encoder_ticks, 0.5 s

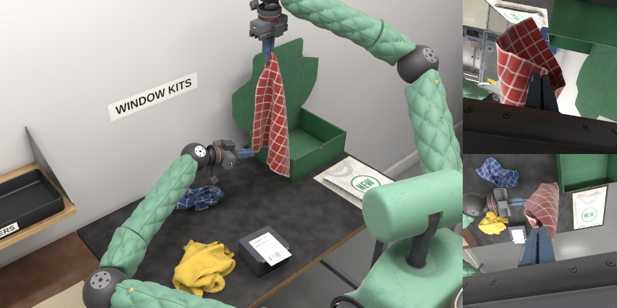R joints -52 146 91 80 119 -115 -130, 749 -182 546, 0 0 -100, 5 -100 0, 2. L joints 86 34 -79 101 141 -41 -56, 750 -116 221, -16 -95 -28, 99 -16 0, 1. Torso joints 491. Base. Camera -289 776 1223, 63 -50 -59, -62 -78 -2
1453,3709,3080,2956,3400,734,570,2,3023,2439,1146,3195,3648,1578,1414,1,491,0,0,2048

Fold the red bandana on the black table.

1454,3706,3082,2960,3401,734,571,0,3025,2439,1144,3198,3646,1581,1417,0,491,-10,-15,2048
